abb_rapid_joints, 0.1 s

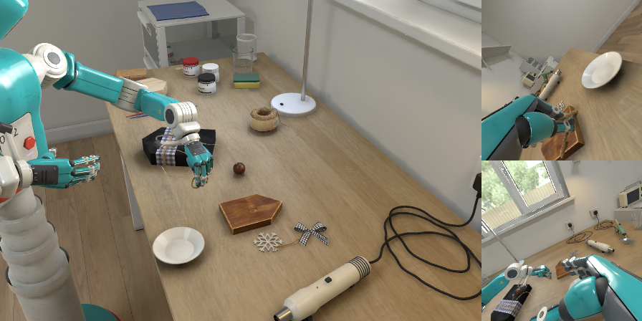R joints 40 54 -13 118 -75 59 -120, 333 -86 280, -25 93 -26, 96 22 -14, 63, tips 10 -8 81, 14 69 82, 3 70 83, -8 70 80, -19 69 68. L joints 41 47 -34 92 -111 49 165, 429 161 82, 18 -16 -97, -79 56 -24, 0, tips 9 -28 83, 15 -31 82, 5 -35 84, -6 -27 41, -14 -26 37. Torso joints 302. Camera 853 -563 708, -33 76 -56, 92 40 -1
T_ROB_R: MoveAbsJ [40.4,53.8,-13.0,118.5,-74.9,59.1,-120.1], vmax, fine, tool0;
T_ROB_R: g_MoveTo 63.4;
T_ROB_R: Set_thumb [9.8,-7.6,81.3];
T_ROB_R: Set_index [13.9,69.4,82.1];
T_ROB_R: Set_middle [2.6,69.8,82.7];
T_ROB_R: Set_ring [-8.3,70.1,80.3];
T_ROB_R: Set_little [-18.6,68.6,67.6];
T_ROB_L: MoveAbsJ [40.8,47.2,-34.4,92.2,-111.1,48.9,165.4], vmax, fine, tool0;
T_ROB_L: g_MoveTo 0.0;
T_ROB_L: Set_thumb [9.4,-28.3,82.9];
T_ROB_L: Set_index [15.4,-31.2,82.3];
T_ROB_L: Set_middle [5.3,-35.3,84.0];
T_ROB_L: Set_ring [-6.4,-27.2,40.6];
T_ROB_L: Set_little [-14.3,-26.1,36.8];
Set_torso [301.9];

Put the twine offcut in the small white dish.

T_ROB_L: MoveAbsJ [38.6,41.2,-34.7,92.9,-112.7,41.4,162.5], vmax, fine, tool0;
T_ROB_L: Set_thumb [10.4,-38.4,79.9];
T_ROB_L: Set_index [14.5,-29.4,81.3];
T_ROB_L: Set_middle [4.3,-29.3,81.0];
T_ROB_L: Set_little [-14.2,-26.1,36.9];
